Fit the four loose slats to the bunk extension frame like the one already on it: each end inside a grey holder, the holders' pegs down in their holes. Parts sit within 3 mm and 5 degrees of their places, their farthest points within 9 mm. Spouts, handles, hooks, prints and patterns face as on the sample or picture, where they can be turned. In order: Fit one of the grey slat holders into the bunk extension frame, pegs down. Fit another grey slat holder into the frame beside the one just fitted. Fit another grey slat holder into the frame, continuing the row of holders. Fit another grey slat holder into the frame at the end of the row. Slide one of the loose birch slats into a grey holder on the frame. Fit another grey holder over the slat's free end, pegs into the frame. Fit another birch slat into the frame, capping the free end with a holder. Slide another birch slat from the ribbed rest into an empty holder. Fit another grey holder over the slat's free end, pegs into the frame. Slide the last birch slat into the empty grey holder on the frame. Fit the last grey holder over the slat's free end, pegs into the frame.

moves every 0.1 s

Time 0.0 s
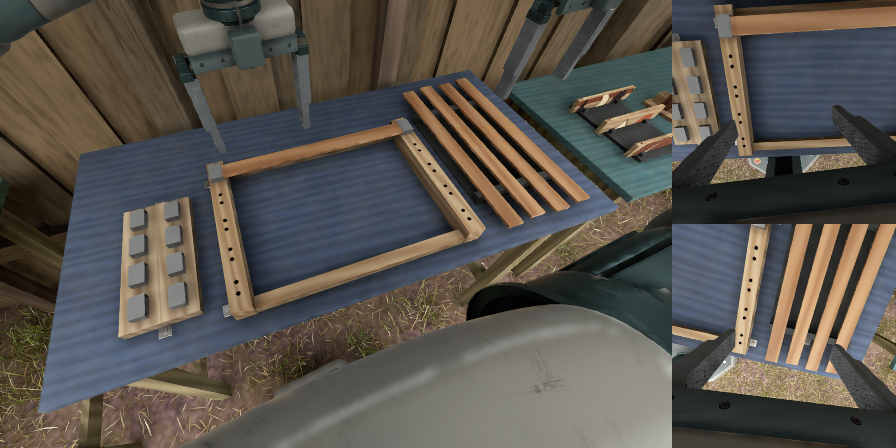C556 R585576379500600500590500543128e638508312 L469579349500600500590500543128e396531308 E475557

R500499498 L499499498
B499497499
B498489498
L501499499 B496477496
B494466493
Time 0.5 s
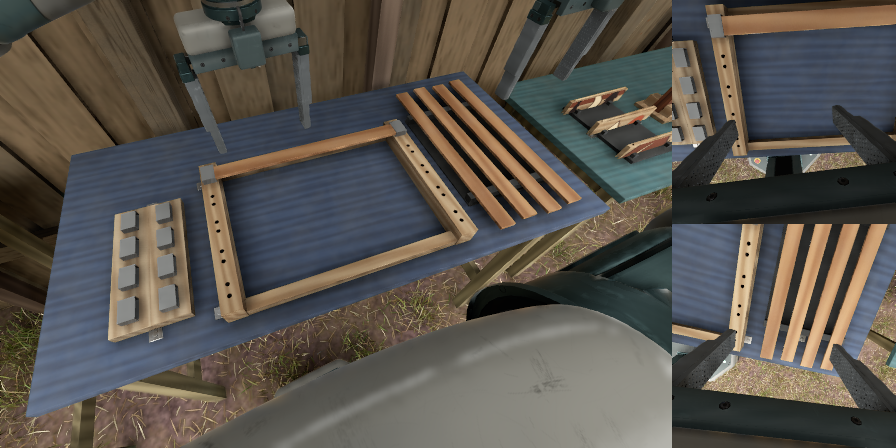C556 R586575379501600500590499543128e638508313 L470579349501600500590500543128e396531308 E475557

R504501500 B492457491
B491449490
B490444489
B489442488
B489443488
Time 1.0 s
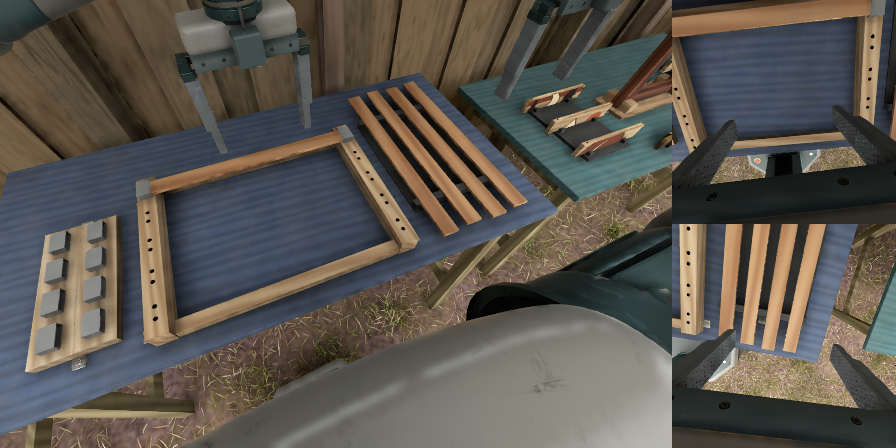C556 R585576379500600500590500543128e635508312 L469579349500600500590500543128e393531307 E475557

B489445489
B490449489
B492455490
B494463492
B495473495
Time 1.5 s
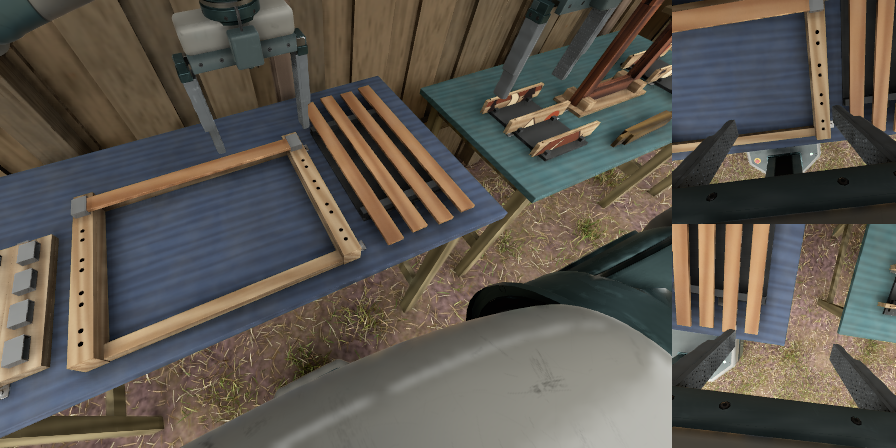C556 R584576379500600500590500543128e635508312 L468579348500600500590500543128e393531307 E475557

B497485497
hold
hold
hold
hold
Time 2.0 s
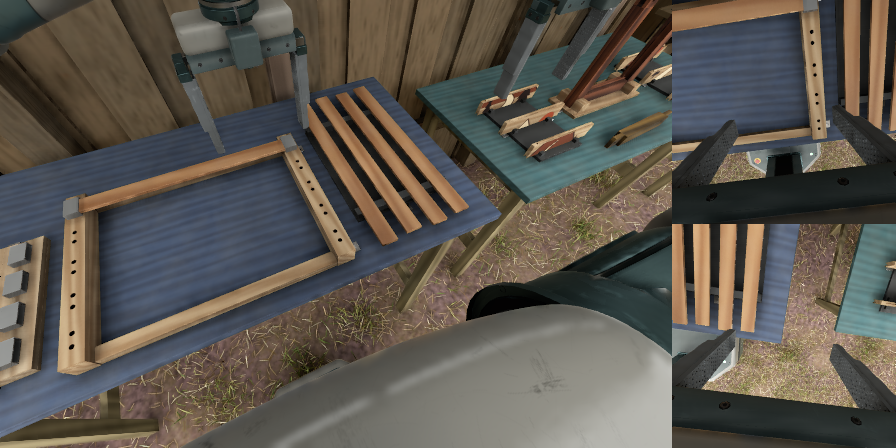C556 R585575379501600500590500543128e639508313 L469579349500600500590500543128e397531308 E475557

hold
hold
hold
hold
hold
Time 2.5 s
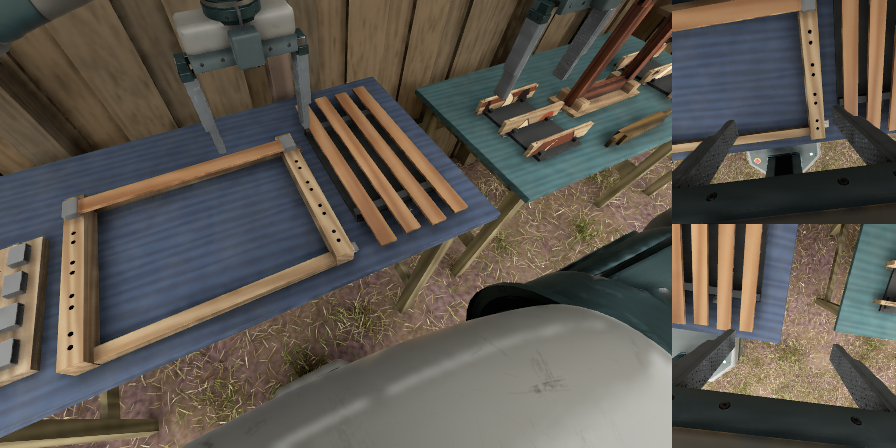C556 R585576379500600500590500543128e638508312 L469579349500600500590500543128e396531308 E475557

hold
hold
E501500
E515499
E542496
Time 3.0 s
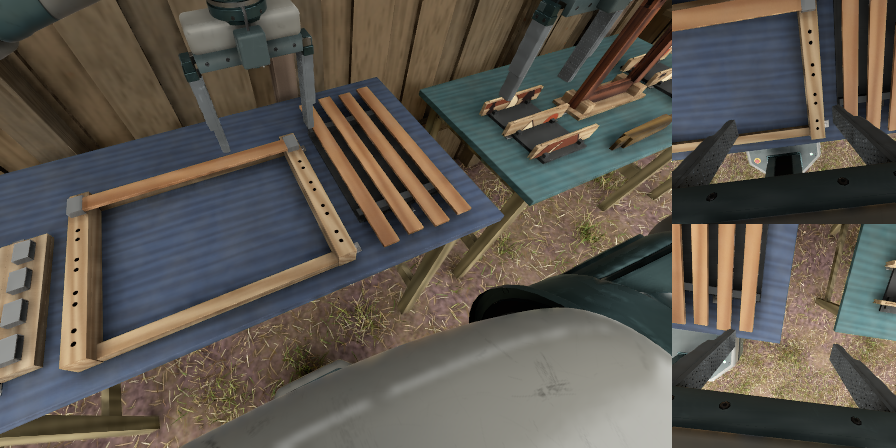C556 R589576376500600500591500540128e641508308 L472579349500600500592500540128e399531311 E477556

E573493
E593491
E592491
E569493
hold
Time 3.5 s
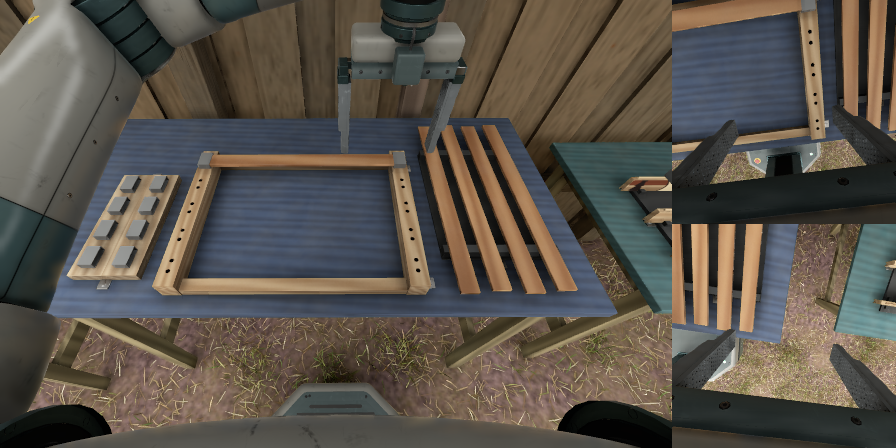C554 R639576326500600500600500499128e658509243 L521580350500600500600500499128e439531345 E501554

hold
hold
hold
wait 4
R500500498
R502502497500501500500
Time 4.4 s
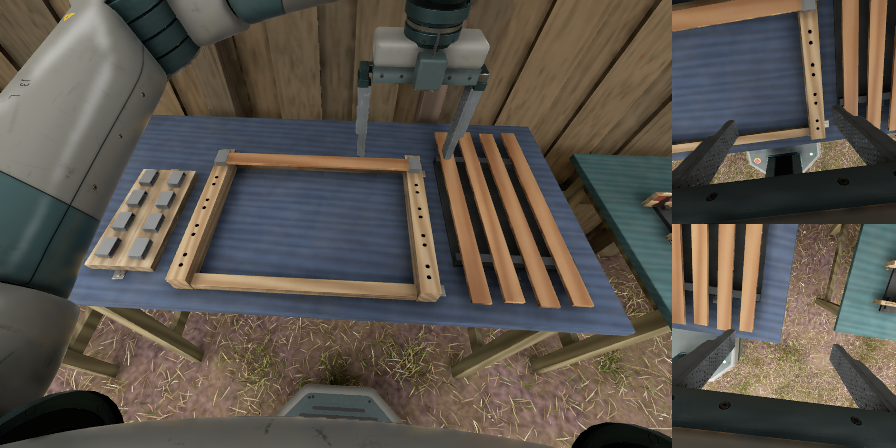C554 R642576321500600500600500496128e658509237 L525580349500600500600500496128e442531347 E503554

R504505496500502501500
R507507495501503501500
R508510494501504502500
R509514493501505502500e508524494
R509517493501506503500e509529495
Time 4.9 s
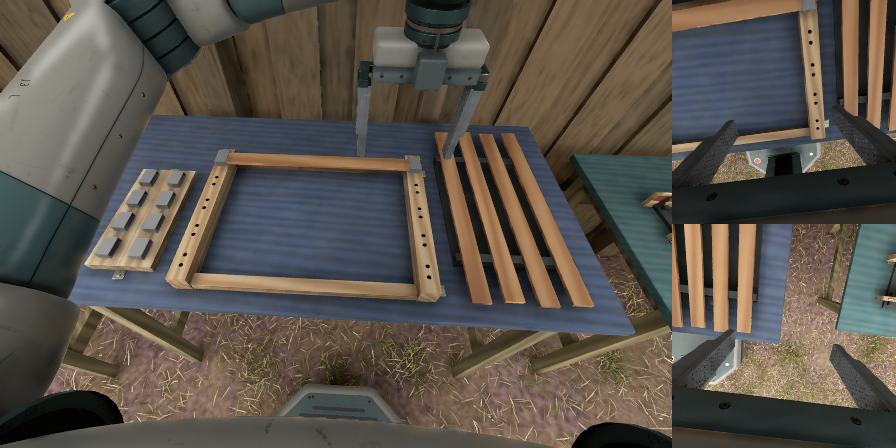C554 R645580319498600500600502491128e660514235 L525580349500600500600500496128e442531347 E503554

R509521494500506503500e509532497
R508524496500505503500e509536498
R505527498500505503500e509541501
R502530500500505503500e508542505
R499532503500504504500e507544509
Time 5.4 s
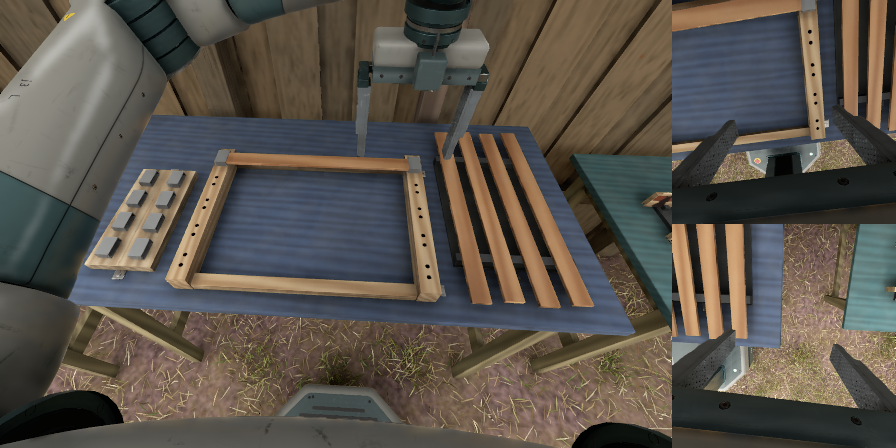C554 R648591319493600501598507484128e664529233 L525580349500600500600500496128e442531347 E503554

R495533507499503504500e506546513
R490533511499502503500e506549518
R486532515499501503500e503550523
R482530519e501548528 Le502501500
R479528523499499501500e499545532
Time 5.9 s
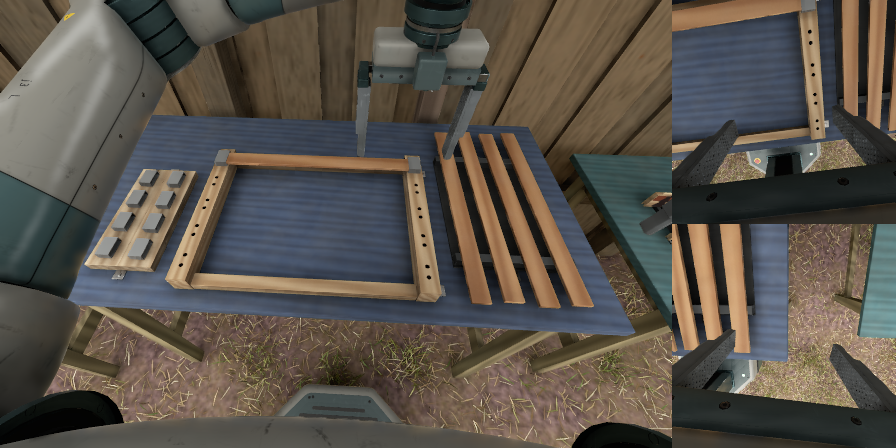C554 R645605324488599500597512480128e665547240 L525580349500600500600500496128e442531347 E503554

R476524527499498500500e496541538
R473520530500496500500e494534541
R472516531500496499500e492528543
R471513532500495498500e491522542
R471509532500495497500e489518545
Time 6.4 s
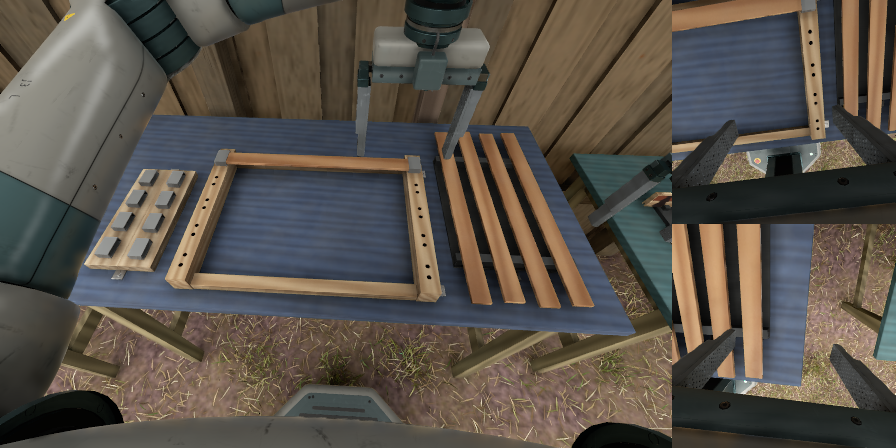C554 R635614336488599498598512485128e663560255 L525580349500600500600500496128e442531347 E503554

R472505531501495496500e488513544
R473501530501495495500e488509541
R475499527501496495500e488507537
R478497525501496495500e488504535
R480496522502496495500e489503530
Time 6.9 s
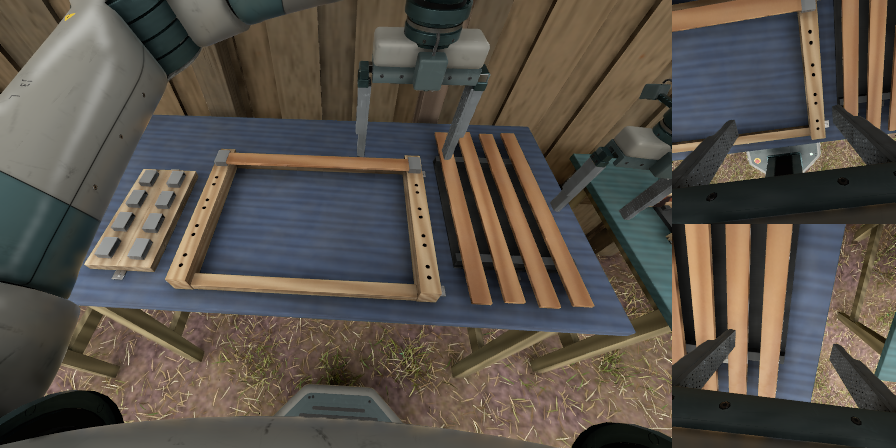C554 R624615348494600498599505491128e658564271 L525580348500600500600500496128e442531347 E503554

R483495519502497496500e490501526
R486494515501497496500e491499523
R489495511501498497500e493499517
R492496508e495499512
R495497504e497499507
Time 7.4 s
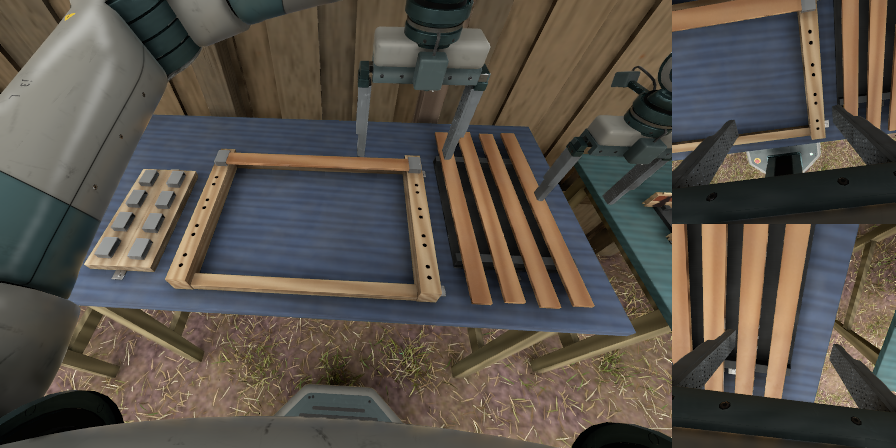C554 R619614354500600500600500495128e655564279 L525580348500600500600500496128e443531347 E503554

hold
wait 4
R498498499
R498498498
hold
hold
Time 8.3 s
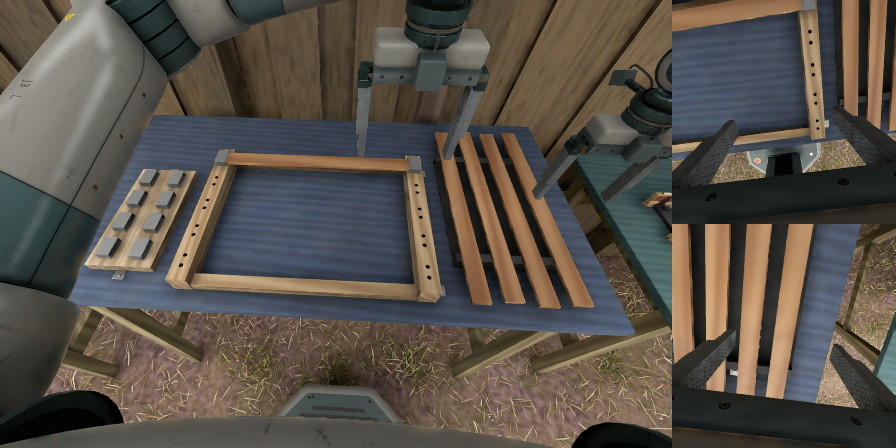C554 R618613355500600500600500495128e655563280 L525580348500600500600500496128e443531347 E503554

R499498499
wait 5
R499501499500500500460 L498499499500500500460
R499516500500500499460 L497499499500499500460e499496499
R499530501500500499460 L495500499500496500460e495492499
R499531501500499499460 L488503498500489500470e486487498
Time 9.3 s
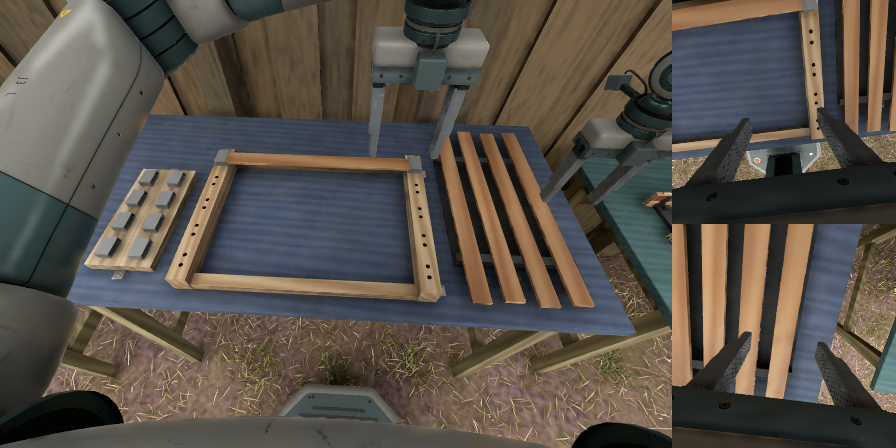C554 R618617355500600500600500495086e655565280 L525580348500600500600500497078e442530347 E503554

R499521501500499500468 L479506497500480500500e477491499
R499510500 L465510496500467500500e465496499
R498503500501500500500 L454513495500455499500
L443517494500444499500
L436520493500437499500
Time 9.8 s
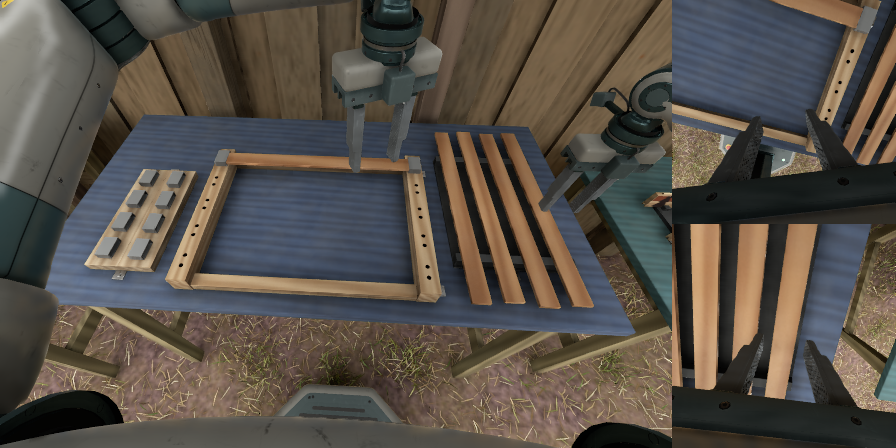C554 R618624356500600500600500496054e654567279 L511585347500600500590500544059e426528346 E503554

L432521493500433500500
L431522493499431500500
L431522493499430500500e432505480
L430522493499430500500
L430521492499430500500
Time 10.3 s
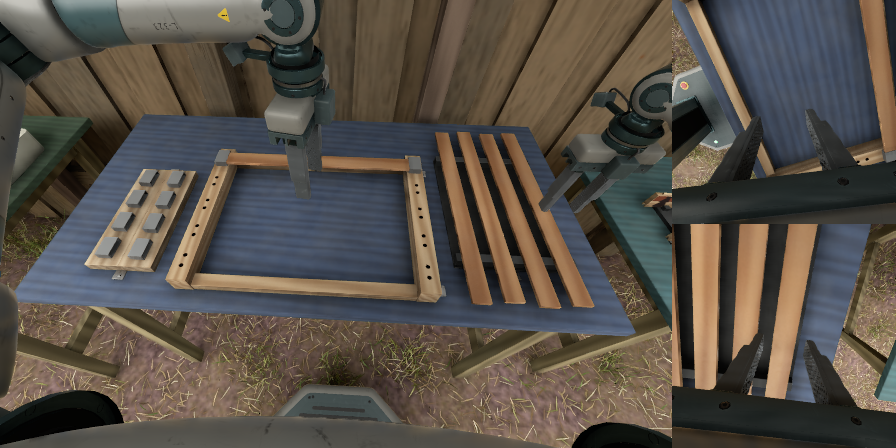C554 R618624356500600500600500496054e655567279 L483594345501600500514499599059e398531338 E503554

R499498499 L430521492499430500500
L431522493499430500500
L431522493500430500500
L430522493500430501500
L430522493500430501500
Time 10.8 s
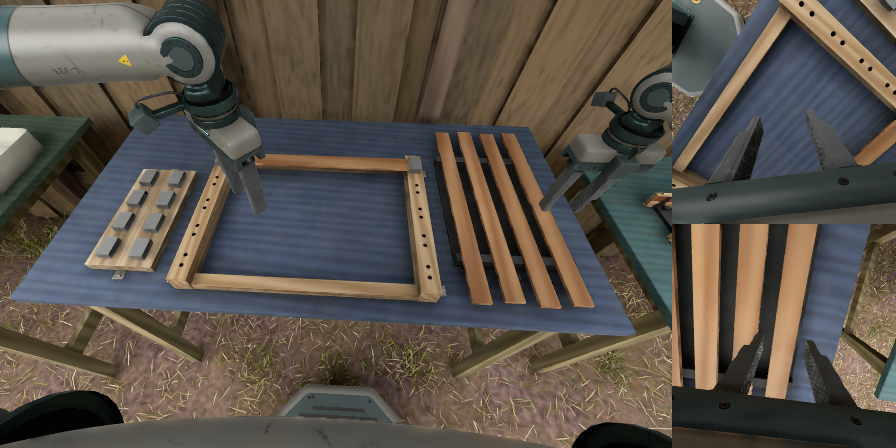C554 R619623356500600500600500496054e655567279 L455603342501600501424500565059e371536323 E503554

L430522493499430500500
L431522493499431500500
L431522493500431500500
L431522493500431501500
L430522492500430501500e463512443
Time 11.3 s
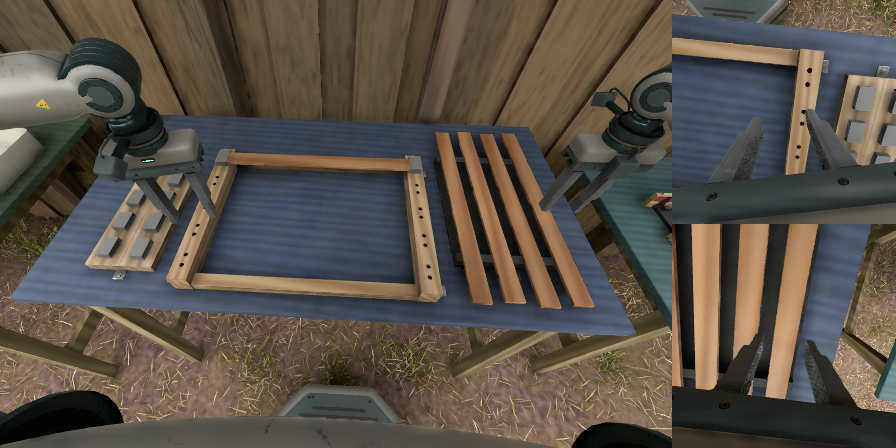C554 R619623356500600500600500496054e655567279 L427613339501600501404501471059e350544301 E503554

L431522492500431501500e467509443
L433521493500433500500
L437520494500437500500
L446517494500446500500
L456514495500456501500
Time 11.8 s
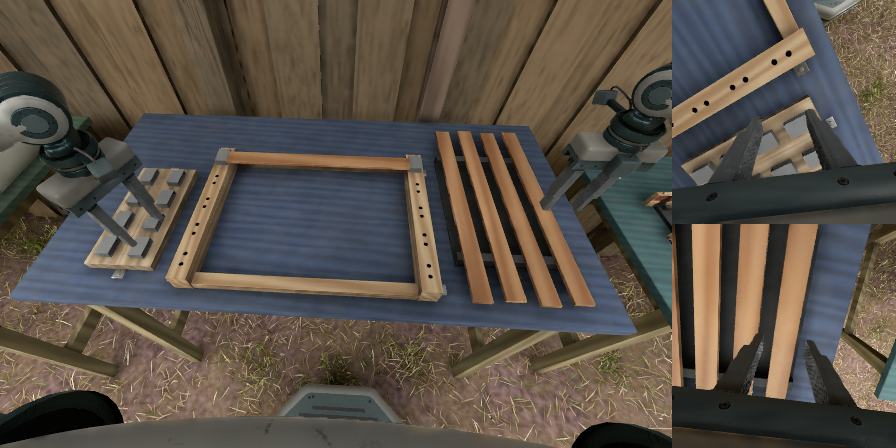C554 R619622356500600500600500496054e655566280 L400621337501600500467501406059e338547277 E503554

L470509496500469501500
L481505498500480501500
hold
L496500499
hold
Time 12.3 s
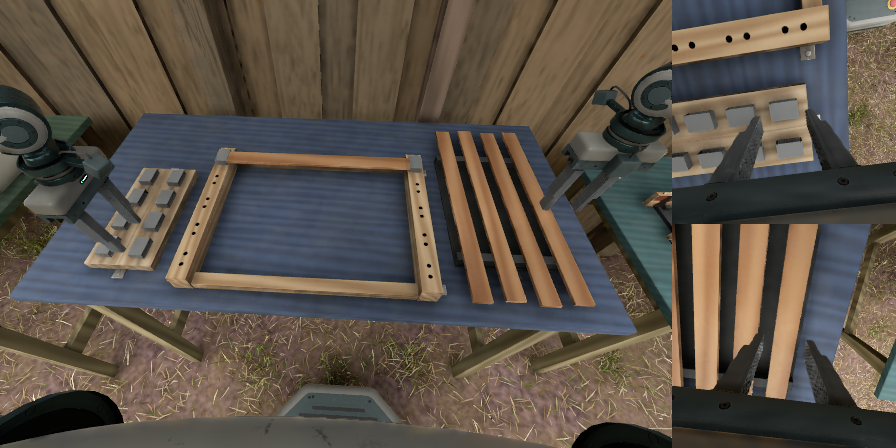C554 R619623356500600500600500496054e655567280 L392624336500600500496500400059e336548271 E503554

hold
L500499499500500500500
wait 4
R501500499 L500499498
hold
hold
hold
L502503499
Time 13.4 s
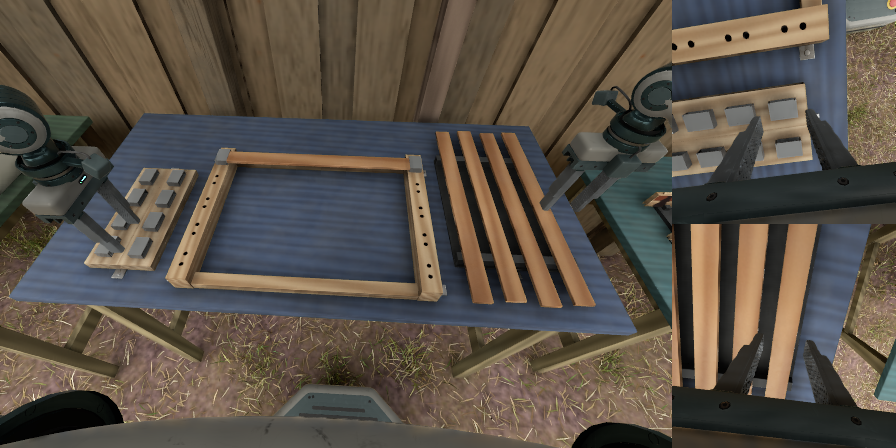C554 R619623356500600500600500496054e655567280 L391623336500600500496500400059e336548271 E503554

L503510499
L503522499
L501531500
L500531500e502503507
L500525499e502504505
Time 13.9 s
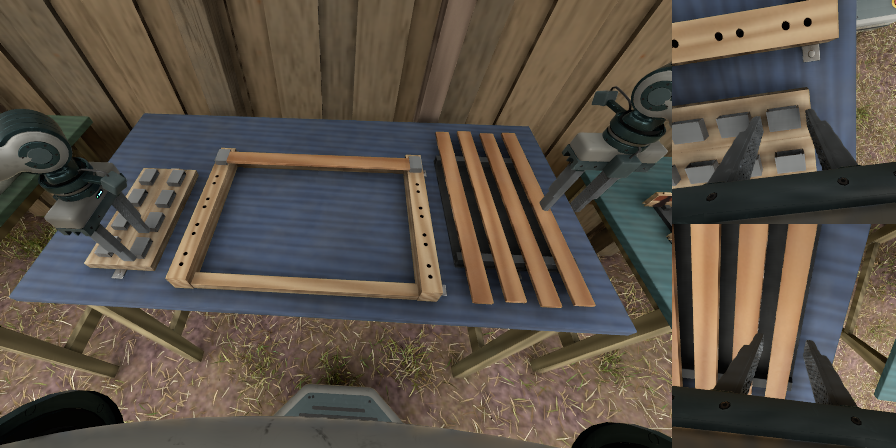C554 R619623356500600500600500496054e655567280 L392634336500600500496500400059e337550273 E503554

L500515499e501501504
hold
hold
L500499499500500500460
L500499499500500500460
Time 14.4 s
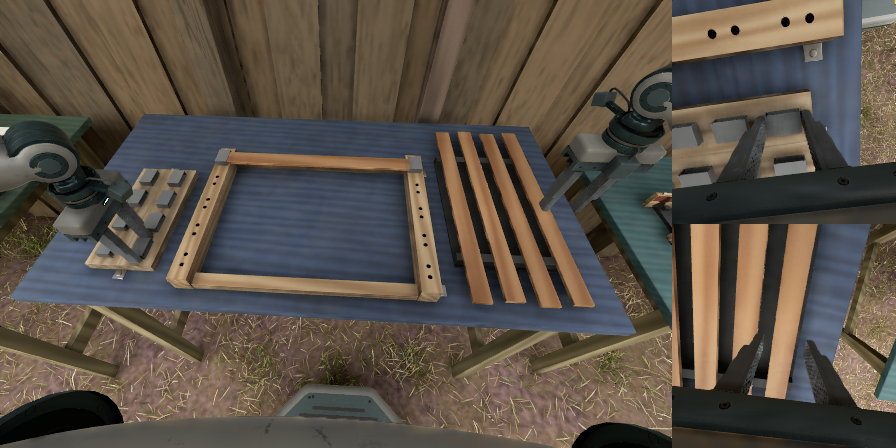C554 R619623356500600500600500496054e655567280 L392637336500600500496500400044e337551273 E503554

L500499499500500500460
L500499499500500500490
L500498499500500500490
L500493499500500500490
L501484499500501500500
L504468499500503500500
L509456498500506500500
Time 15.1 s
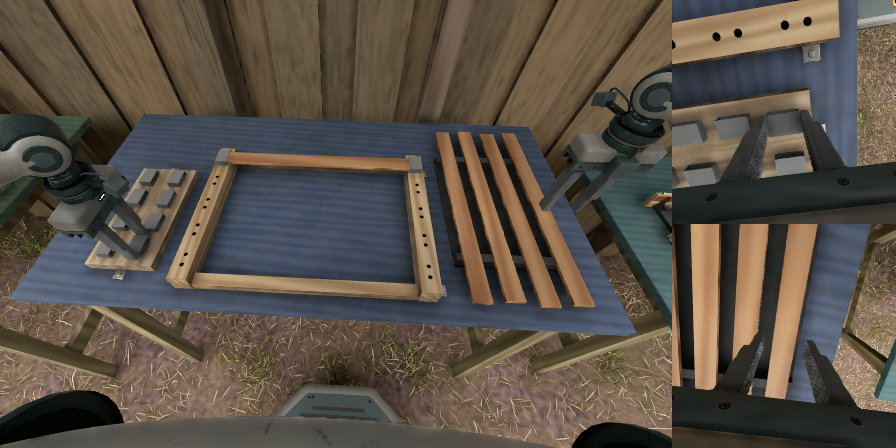C554 R619623356500600500600500496054e655567280 L393632336500600500495500400044e337550273 E503554

L521458497500512500500
L535469495500520500500
L553483494500531500500
L569492492500541500500e524496554
L581497491500548500500e534494568
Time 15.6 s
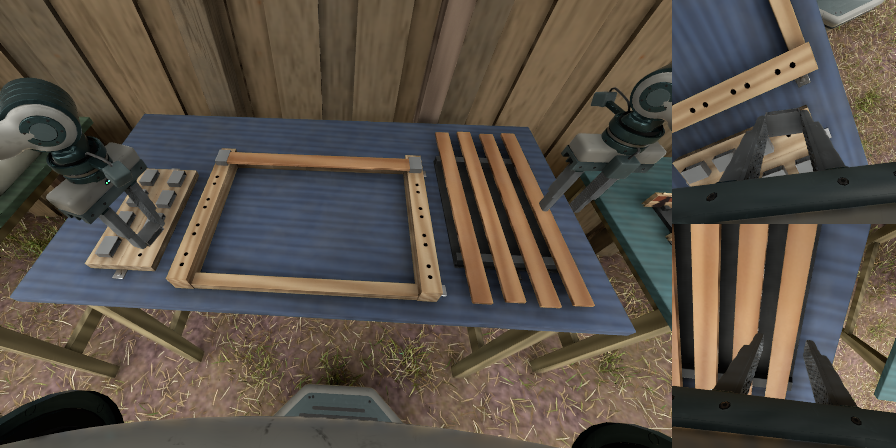C554 R619623356500600500600500496054e655567280 L408621335500600501463500407044e341547283 E503554

L588498490500552500500
L591499489499554499500
L593499488499555499500
L593499488499555499500e573498579
L593499488500555499500e581497574
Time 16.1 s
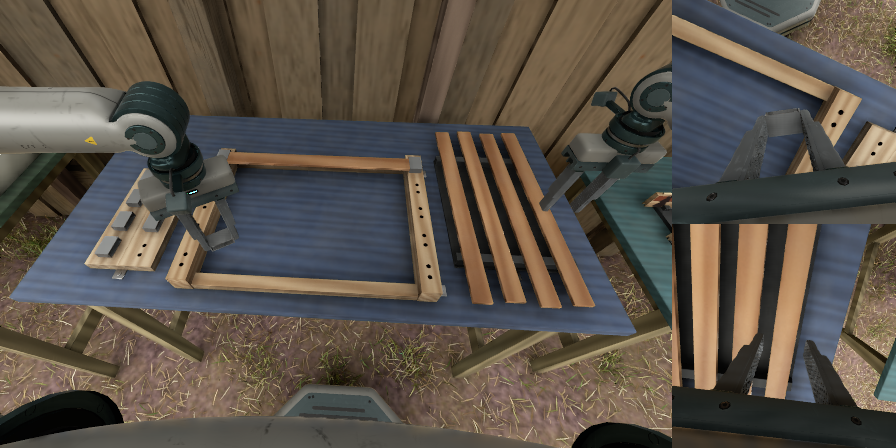C554 R619623356500600500600500496054e655567279 L445620331499600500409499459044e363546316 E503554

Re499500502 L593499489500555499500e588497568
L593499489500555499500e593501560
Re499498502 L593498489500555499500e597500551
L593500488500555499500e598501542
Re499504503 L593501489500555499500e599502533
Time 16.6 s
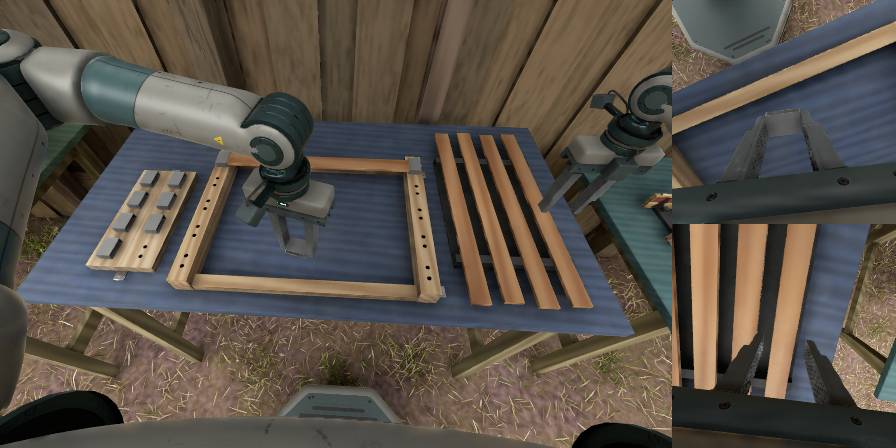C554 R619625356500600500600500496054e655567279 L484621327499600500407499537044e401546341 E503554

L593498490500554499500e599502523
L592499489500554499500e595501515
L591498489500554498500
R499497499 L587499490500552498500
L581501490500549498500
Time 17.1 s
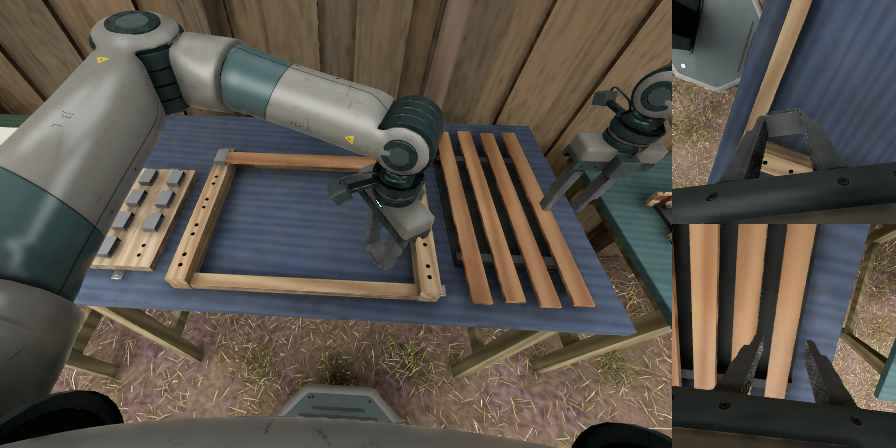C554 R618623356500600500600500496054e655566279 L522620323499600500460500591044e441545348 E503554

L568506492500541499500
L553511494501532499500
L535515497501521499500
L520515499501512499500
L509511500500506499500
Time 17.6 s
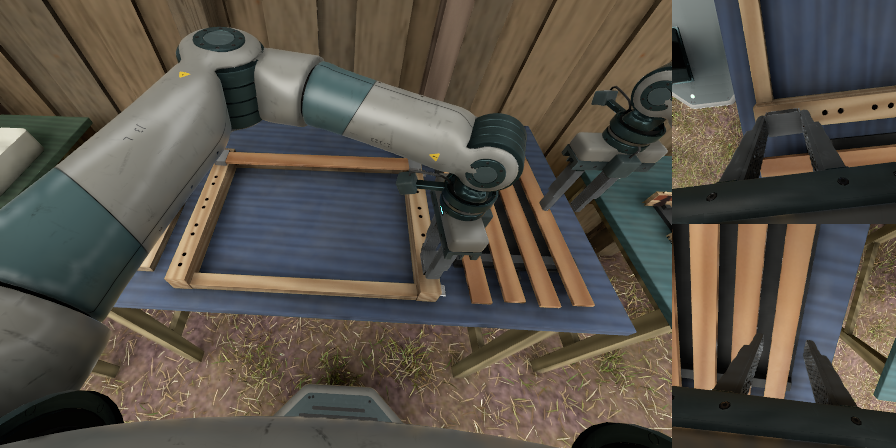C554 R618623356500600500600500496054e654566279 L543624321499600500503500600044e462548345 E503554

hold
L500502499
hold
L499500499
hold
hold
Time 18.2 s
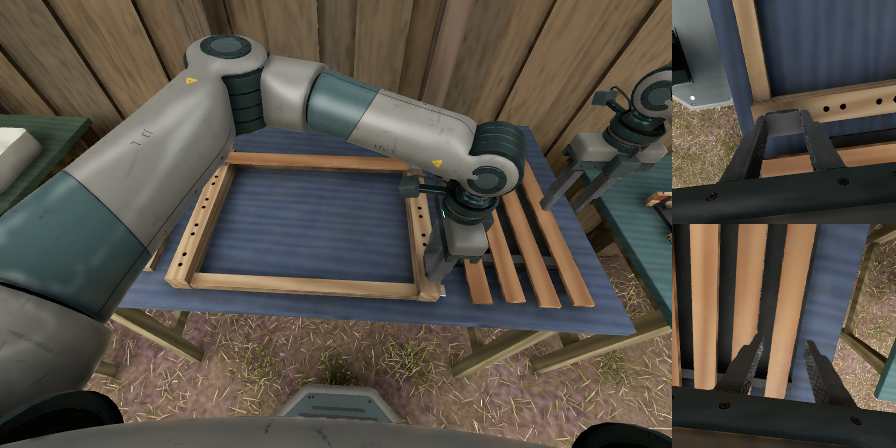C554 R618623356500600500600500496054e655566279 L544626321500600500505500600044e463550345 E503554

hold
hold
L497499500
hold
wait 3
L499500498
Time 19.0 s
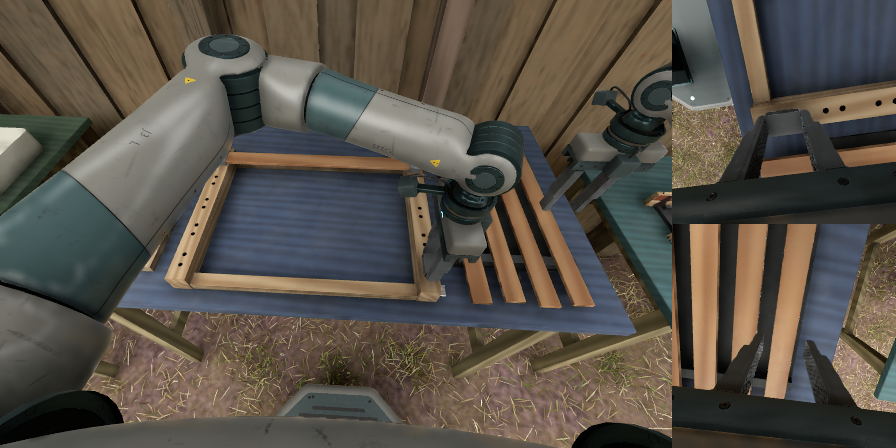C554 R618623356500600500600500496054e655566279 L544626321500600500505500600044e463550345 E503554

L498502498
L498506498
L498511498
L499516499
L499518499
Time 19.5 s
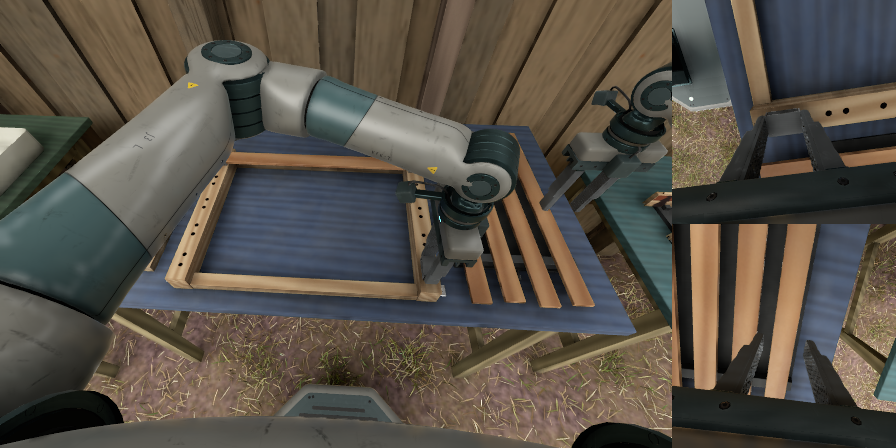C554 R618623356500600500600500496054e655566280 L544629321500600500505500600044e463551346 E503554

L499520499
L499523499
hold
L499519499
L499511499
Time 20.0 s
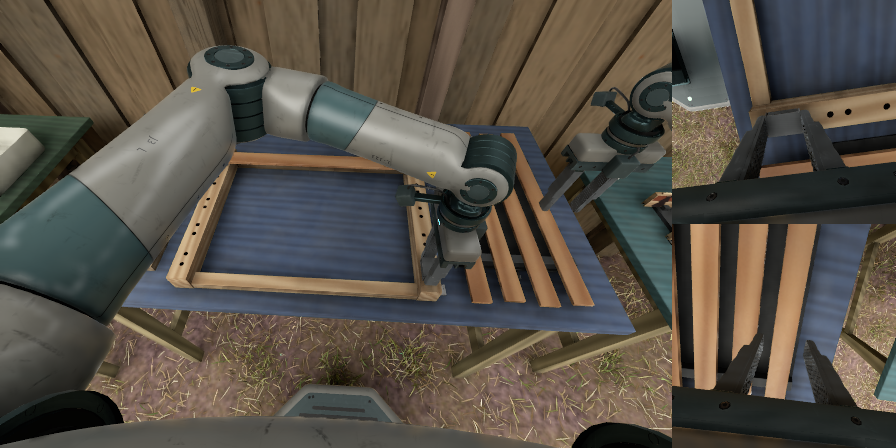C554 R619623356500600500600500496054e655567280 L544631322500600500505500600044e463553346 E503554

L499503499
L499499499
L499496499
hold
hold
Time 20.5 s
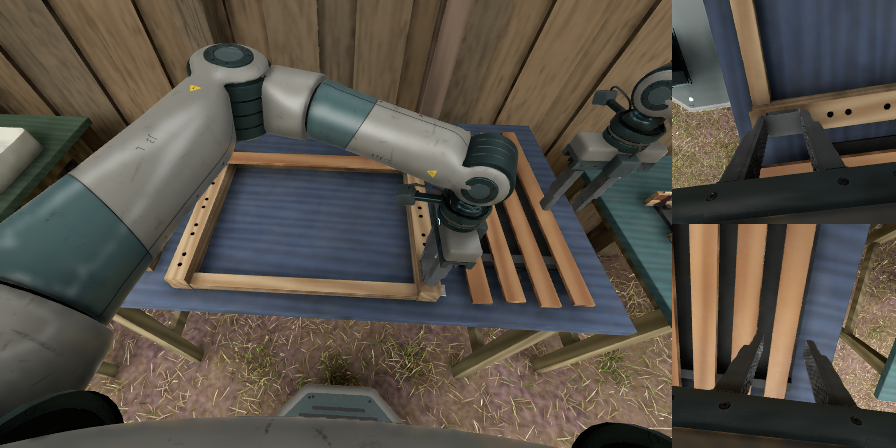C554 R618623356500600500600500496054e654566279 L544630321500600500505500600044e463552345 E503554

hold
hold
hold
L499496499500500499514
hold
hold
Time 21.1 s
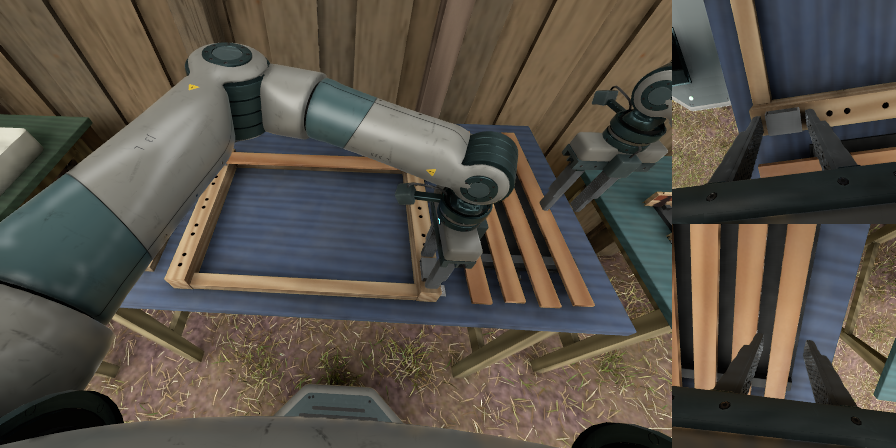C554 R618623356500600500600500496054e655566279 L544630321500600500505500600058e463552345 E503554

L498499499
L498498499
L498491500500499500500
L496482500500498500500
L488476501500493500500
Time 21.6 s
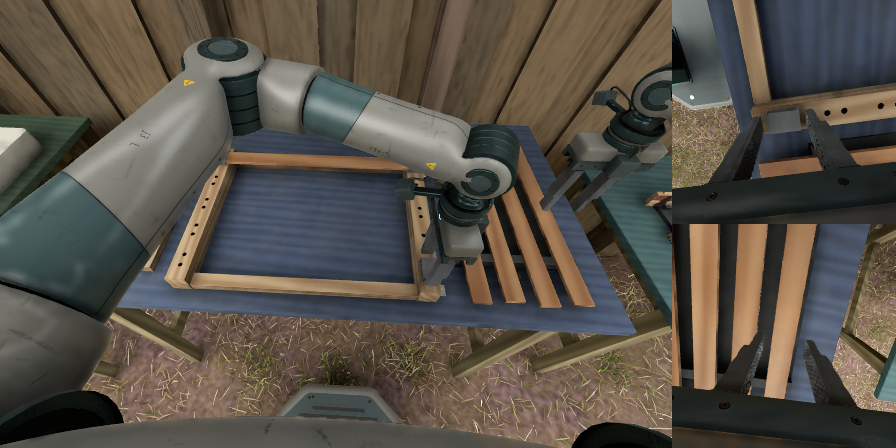C554 R618623356500600500600500496054e654566279 L543626321500600500503500600058e462550346 E503554

L478476503500487500500
L461483508500478500500
L445492511500469500500
L430498515500459500500
L419501517500452500500e418499503
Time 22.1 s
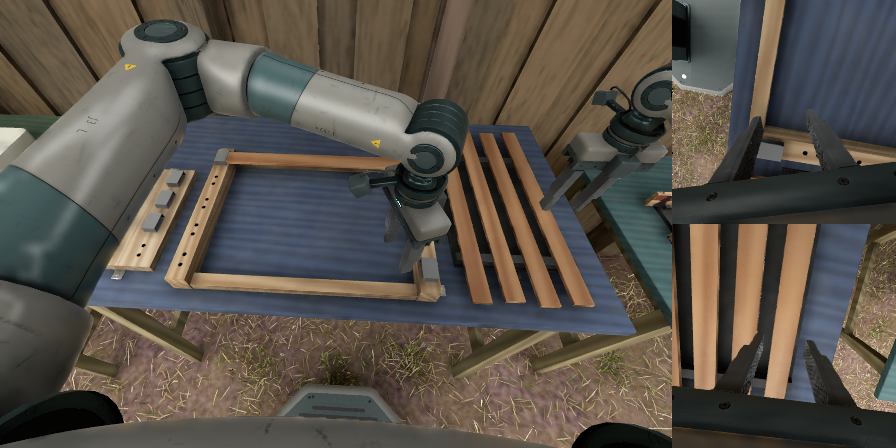C554 R618623356500600500600500496054e654566279 L524621325501600500464500593058e445547348 E503554

L412502518500448501500e412497497
L409503518499447501500
L408503518499446501500
L408502518500445501500
L408502518500445501500
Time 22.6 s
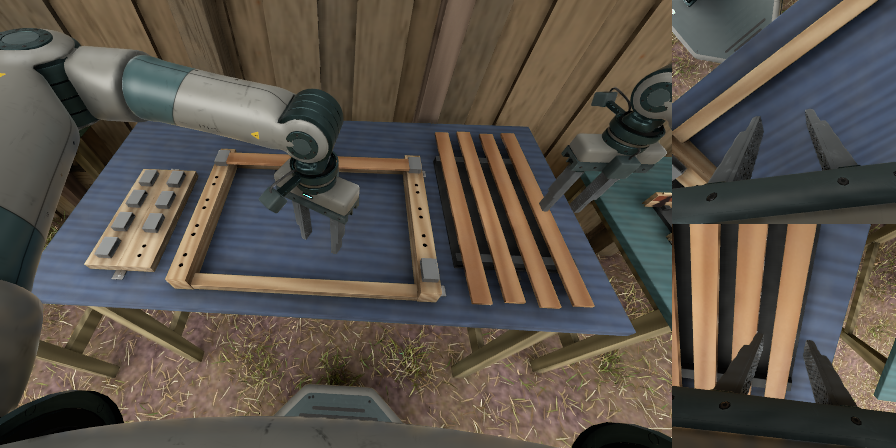C554 R619623356500600500600500496054e655566279 L487623333501600500409501542058e406547343 E503554

L408503518500445501500e408502460
L408503519500446500500e411500452
L408502519500446500500e416500446
L408502519500446501500e423500443
L407502519499446501500e431502439
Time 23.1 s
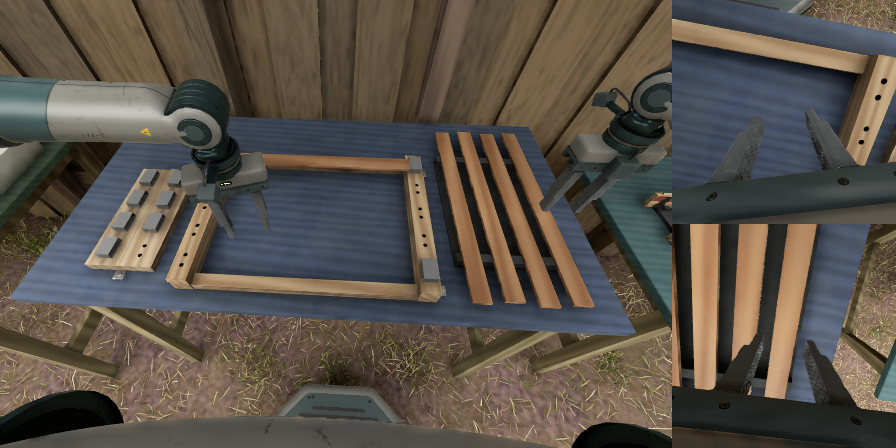C554 R619623356500600500600500496054e655566279 L449624341501600500406501466058e370548323 E503554

L407502519499446501500e439502438
L408503518500446501500e446502438
L409503518500446501500e455502441
L412502518500447501500e464502447
L419502517500452501500e472501455
